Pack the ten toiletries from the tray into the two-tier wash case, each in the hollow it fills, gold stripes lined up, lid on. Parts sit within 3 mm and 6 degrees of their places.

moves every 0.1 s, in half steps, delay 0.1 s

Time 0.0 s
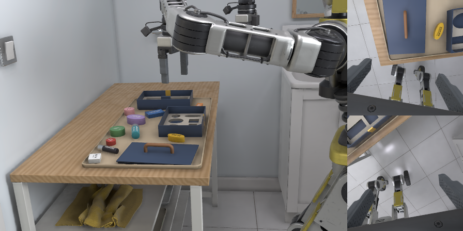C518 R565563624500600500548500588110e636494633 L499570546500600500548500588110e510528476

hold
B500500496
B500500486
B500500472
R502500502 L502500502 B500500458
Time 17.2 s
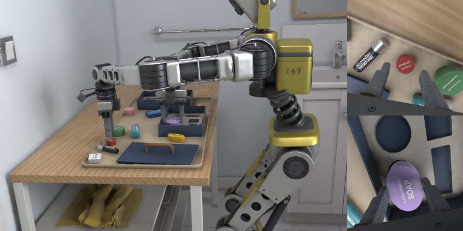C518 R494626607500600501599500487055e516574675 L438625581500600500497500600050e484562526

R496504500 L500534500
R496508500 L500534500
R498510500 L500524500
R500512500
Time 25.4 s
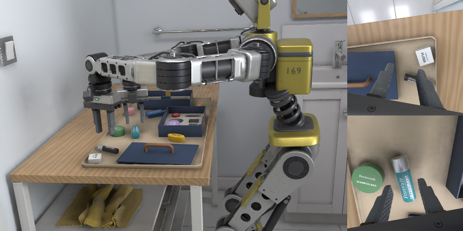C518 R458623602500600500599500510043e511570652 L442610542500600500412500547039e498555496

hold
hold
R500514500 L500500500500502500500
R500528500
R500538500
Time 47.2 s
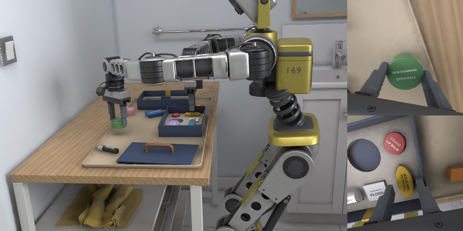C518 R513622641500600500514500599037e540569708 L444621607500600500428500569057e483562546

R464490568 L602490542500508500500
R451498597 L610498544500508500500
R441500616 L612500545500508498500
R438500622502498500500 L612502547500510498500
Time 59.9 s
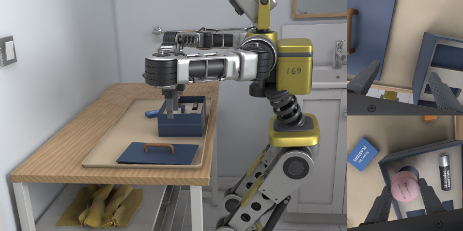C518 R497608639499600501599501487045e532562701 L493610579499600500519500598083e490556510

R502532498498500498497 L456530390498502500500
R500518500498500500497 L459530401498504500500
R500508500500500500497 L466528422
R500502500500500500497 L478522447
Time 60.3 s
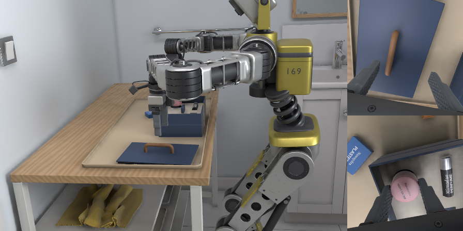C518 R497614639500600500599500487045e532566702 L484616556500600500522500598083e504559489

L489514475
R500498500 L495506491500500500500
hold
L500500500
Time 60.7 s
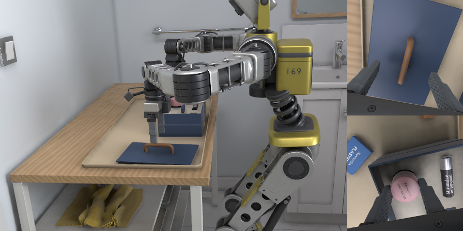C518 R497614639500600500599500487045e532566702 L482619551500600500522500597083e509560484

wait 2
R500504500
R500510500
R500518500
R500520500500500500497
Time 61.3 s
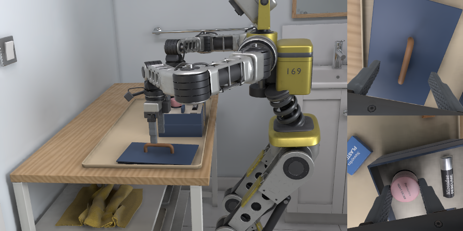C518 R497615639500600500599500487045e532567702 L482619551500600500522500598083e509560484

R500516500500500500497
R500510500500500500497
R500504500500500500497
hold
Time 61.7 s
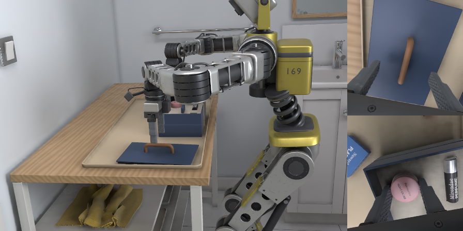C518 R497618639500600500599500487045e533568702 L482619551500600500522500598083e509560484

hold
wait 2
R500502500500500500510
R500502500500500500509
hold
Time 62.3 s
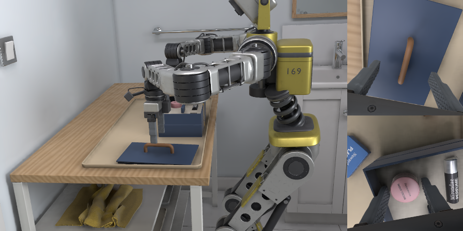C518 R497618639500600500599500487054e533568702 L482619551500600500522500598083e509560484

hold
R500488500
R500470500
R500456500
R500456500
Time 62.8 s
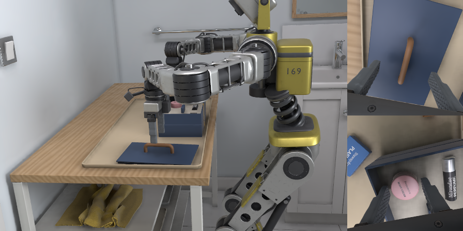C518 R497616639500600500599500487054e532567702 L482619551500600500522500598083e509560484

R489466509500492500500
R474484521500482500500
R449496541500468500500
R425500560500450500500
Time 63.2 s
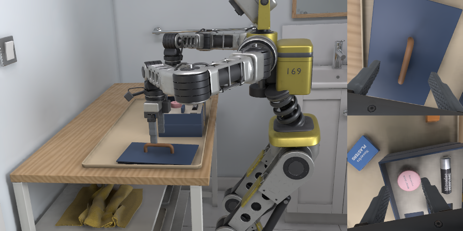C518 R495609641500600500600500493054e532564702 L482619551500600500522500598083e509560484

R416508569500442500500
R420522566500444500500
R440544548502456500500
R465568528502474502500
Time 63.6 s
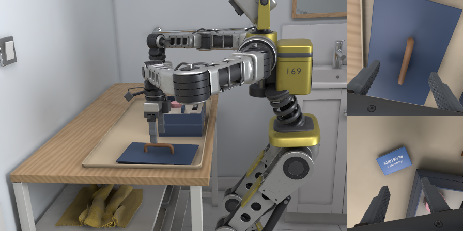C518 R478610654500600499595500531054e532564702 L482619551500600500522500598083e509560484

R487572511
R498552504
R500526500
R500510500500500500500
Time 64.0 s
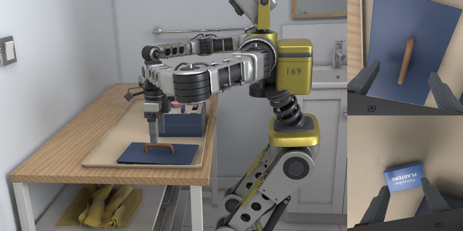C518 R474623658500600500591500541054e532569701 L482619551500600500522500598083e509560484

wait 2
R500500498
hold
R500500500500500500536
R500506500
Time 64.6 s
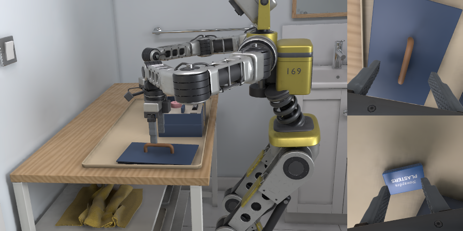C518 R474625658500600500591500541054e532570701 L482619551500600500522500598083e509560484

R500514498500498500500
R500520498
R500524500
R500526500
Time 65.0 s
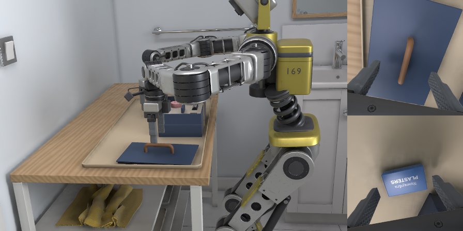C518 R474627658500600500591500542090e532571701 L482619551500600500522500598083e509560484

R500524500
R500514500
hold
hold
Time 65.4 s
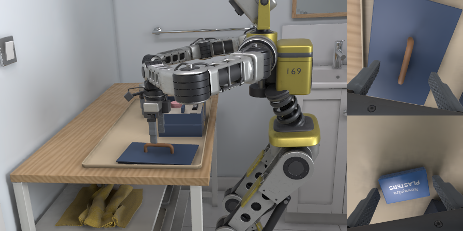C518 R474632658500600500591500542090e532573700 L482619551500600500522500598083e509560484

hold
R500500500500500500482
hold
hold
hold
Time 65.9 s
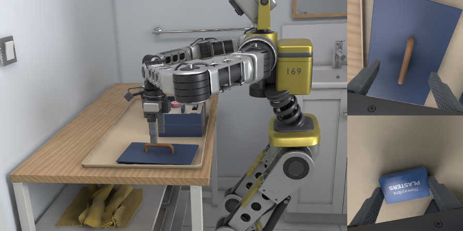C518 R474632658500600500591500542075e532573700 L482619551500600500522500598083e509560484

R500490500
R500470500500500500496
R500440500
R500406500
R503396488500494500500
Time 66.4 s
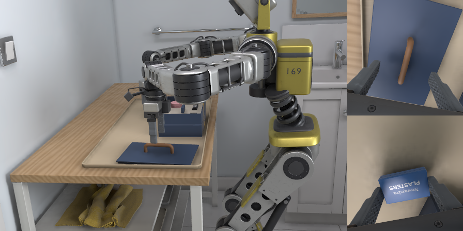C518 R474625658500600500591500542075e532570701 L482619551500600500522500598083e509560484

R509408469500484500500e489452493
R521438440502466500500
R532472407502448500500
R541494384500436498500
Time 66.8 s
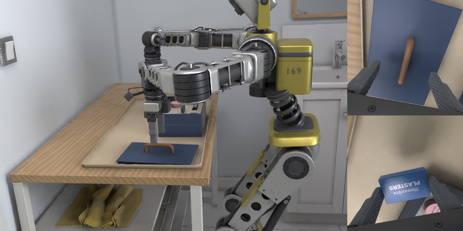C518 R476606651499600500584501554075e530561699 L482619551500600500522500598083e509560484

R544500372498430498500
R546500372498428500500
R546502374500430500500
R538506392500440500500
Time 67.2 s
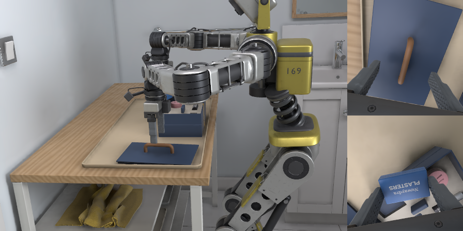C518 R485606625499600500548500588075e521561687 L482619551500600500522500598083e509560484

R527516418500456500500
R517528452498472500500
R508540479
R503538494
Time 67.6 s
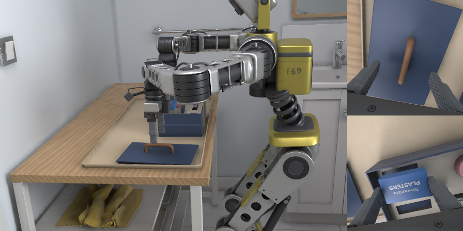C518 R492609607499600500514500599075e515562675 L482619551500600500522500598083e509560484

R500526498500500500500
R500512500
hold
hold
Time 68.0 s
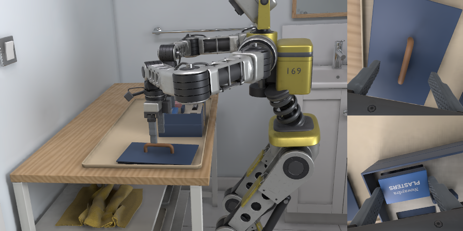C518 R492615606499600500513500599075e515565674 L482619551500600500522500598083e509560484

R498506500
R496510500
R498516500
R500518500
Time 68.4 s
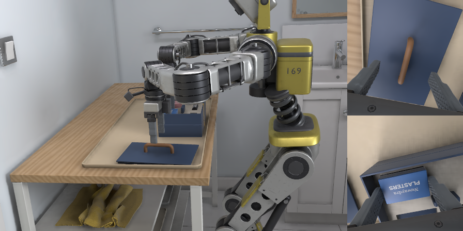C518 R492617606499600500513500599075e515566674 L482619551500600500522500598083e509560484

R500516500
R500510500
R500504500
hold
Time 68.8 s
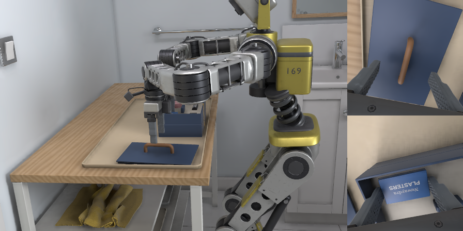C518 R492619606499600500513500599075e515567674 L482619551500600500522500598083e509560484

hold
R500502500500500500510
R500502500500500500507
hold
R500500500
R500488500
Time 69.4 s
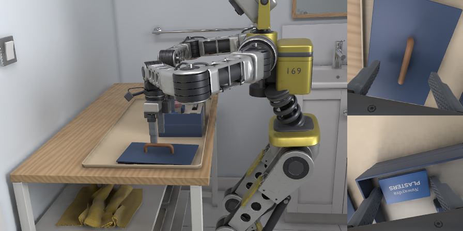C518 R492619606499600500513500599082e515568674 L482619551500600500522500598083e509560484

R500470502
R505454513
R513450530
R526460557500504500500
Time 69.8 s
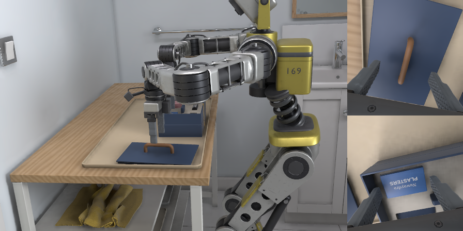C518 R492614607499600500513500599082e515565675 L482619551500600500522500598083e509560484

R540480589500506500500
R550496612500506498500
R555500623500506498500
R556500627500508500500
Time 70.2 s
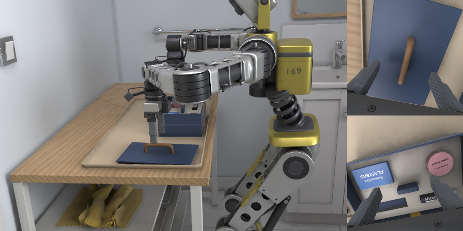C518 R500609624499600500517500599082e524563692 L482619551500600500522500598083e509560484

R558502629500508500500
R558506627500506498500
R557510625502506498500
R550524612502506498500
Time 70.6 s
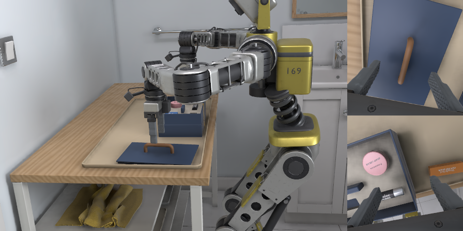C518 R512609651499600499522501598082e548563714 L482619551500600500522500598083e509560484

R538544589500506498500
R526558559
R513560530
R505550511
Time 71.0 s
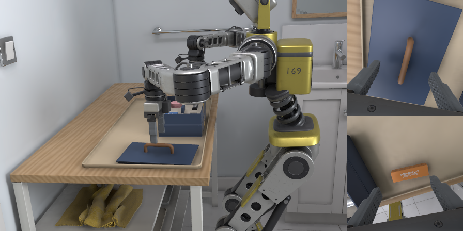C518 R521617670500600499525501597082e572565722 L482619551500600500522500598083e509560484

R500530502
R500514500
hold
hold
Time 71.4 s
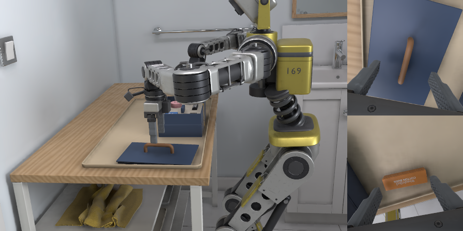C518 R521624672500600500525500597082e573567722 L482619551500600500522500598083e509560484

hold
R498506500500500500516
R498512500
R500518500
R502520500
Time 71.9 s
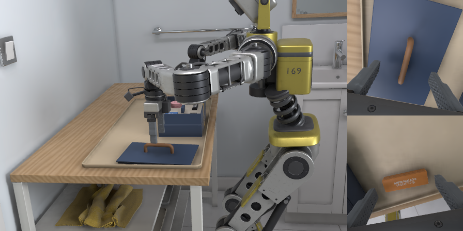C518 R521626672500600500525500597098e573567722 L482619551500600500522500598083e509560484

R500522500502500502500
R500522500e498498500
R500516500
R500508500
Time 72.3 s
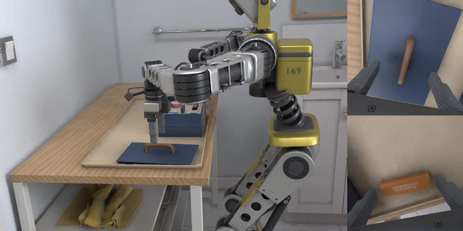C518 R521630672499600500525500597098e573568722 L482619551500600500522500598083e509560484

R500504500
R500502500
hold
hold
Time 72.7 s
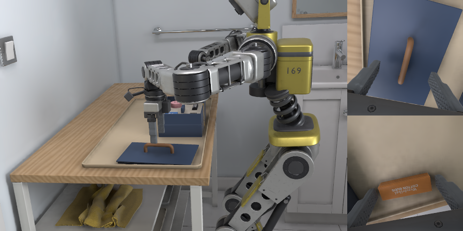C518 R521632672499600500525500597098e573568722 L482619551500600500522500598083e509560484

R500500500500500500482
hold
hold
hold
R500496500500500500496
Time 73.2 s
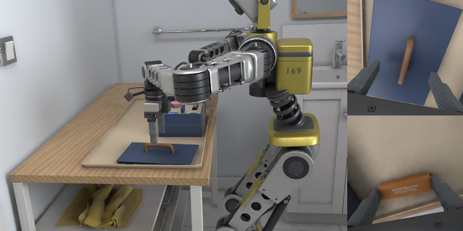C518 R521632672499600500525500597083e573568722 L482619551500600500522500598083e509560484

R500480500
R500458500
R499424492
R496398477
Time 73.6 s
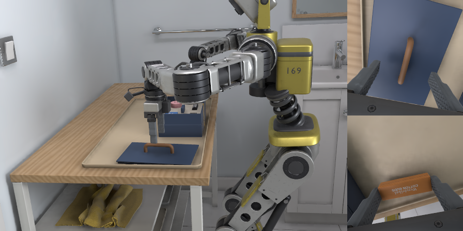C518 R521625672499600500525500597083e573567722 L482619551500600500522500598083e509560484

R492400445500496498500
R490422412500494498500
R485456384500494498500e372486456
R482484369500494500500e362492434
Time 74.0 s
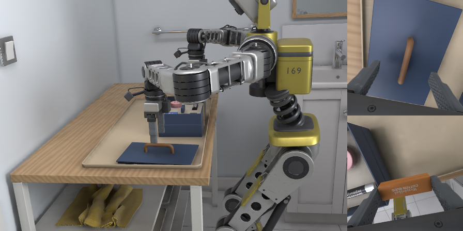C518 R519606658499600501523499597083e561562719 L482619551500600500522500598083e509560484

R481500363498492500500e365498413
R481506361498492500500e375500396
R481518361498494500500e390504385
R483530365498494502500
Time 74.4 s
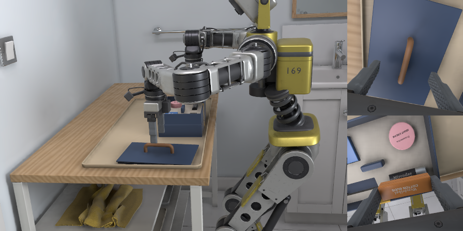C518 R515606629500600501517499598083e532561701 L482619551500600500522500598083e509560484

R485536386498494502500
R488536412498494502500
R494528449
R496518477
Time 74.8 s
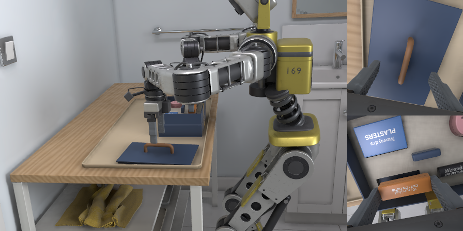C518 R513613606499600501513499599083e517564679 L482619551500600500522500598083e509560484

hold
hold
hold
R498506500 L500504500500500500460
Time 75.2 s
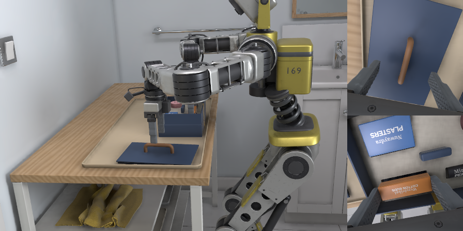C518 R512615605499600500513500599083e516565677 L482619551500600500522500598083e509560484

R498512500500500498500 L500506500500500500460
R498516500 L500508500500500500460
R500518500 L500510500500500500483
R500516500 L502514500
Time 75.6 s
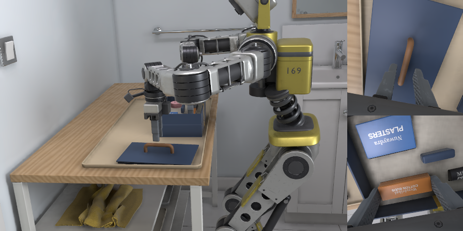C518 R512617605500600500513500599083e516566677 L482620551500600500522500598026e509560484

R500512502 L502518500
L500530500
L498540500
L500534500
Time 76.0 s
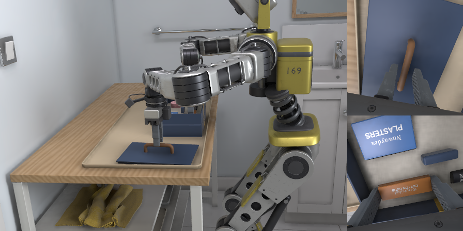C518 R512619605500600500513500599083e516568677 L482626551500600500522500598026e508562485

L500518500
hold
L500502500
hold
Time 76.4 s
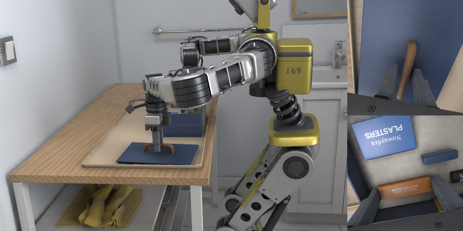C518 R512619605500600500513500599083e516568677 L482629551500600500522500598026e508564485

hold
R500502500500500500510 L500500500500500500474
R500502500500500500509
hold
hold
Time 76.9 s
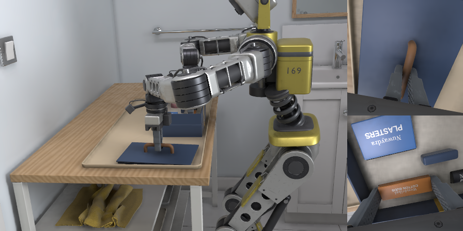C518 R512619605500600500513500599083e516568677 L482629551500600500522500598011e508564485

hold
hold
R500496500 L500496500
R500480500 L500480500
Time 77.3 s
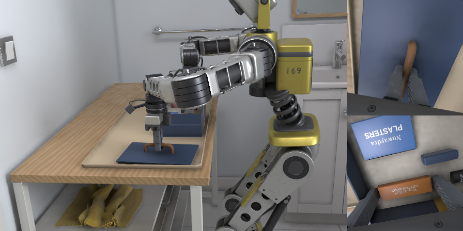C518 R512619605500600500513500599092e516568677 L482629551500600500522500598011e508564485

R500458504 L500458502
R502430520 L503422512500492500500
R507416545 L509396529500480500500
R511436582 L519398561500458500500e459460542
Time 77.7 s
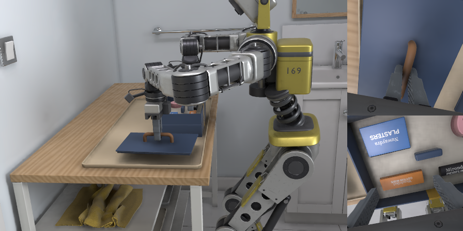C518 R512608608500600500513500599092e516563679 L482617553500600500518500598011e508561485

R516470612 L528420590500438500500e440456566
R518492631 L534454612500426500500
R519500637 L537484621500418498500
R519502639 L539498623500414498500
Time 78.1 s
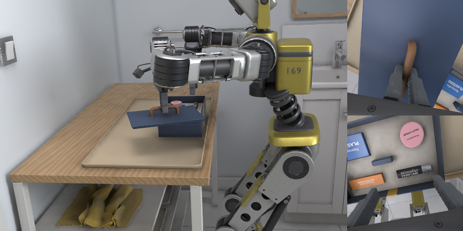C518 R516602632500600500513501599092e529560699 L489603573500600500472500596011e497553498

R519502639 L539500623502412500500
R519500637 L538502625502412502500e464476629
R518500629 L539502623500414500500
R514500608 L537502617500420500500
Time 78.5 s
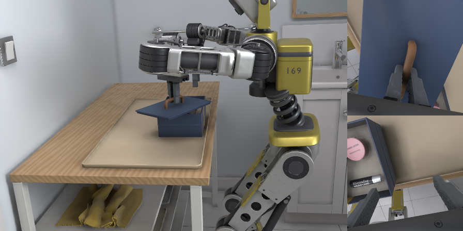C518 R520602662500600499513501599092e558561718 L497603600500600499420500560011e485549525

R511500580 L533504602502428500500
R507500545 L522506575502446500500
R502500518 L513506546502466500500
L504504521502484500500
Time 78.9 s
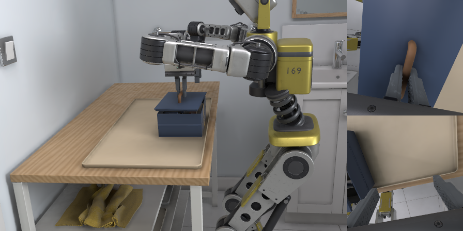C518 R522602676500600499513501599092e575561723 L503604619500600499402501518011e484547548

hold
hold
R500500500 L500500498
hold
hold
